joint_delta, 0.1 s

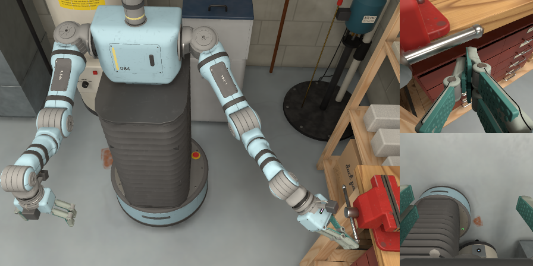R joints 70 0 45 0 -115 0, 553 -211 847, 0 0 -100, 0 -100 0, 120. L joints 60 27 41 -31 -53 -132, 613 611 900, 48 77 -42, 85 -53 0, 0. Torso joints 208. Camera 959 221 1817, -60 -1 -80, -3 100 1

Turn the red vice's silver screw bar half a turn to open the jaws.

R500501498501501500500 L541502456483505501500
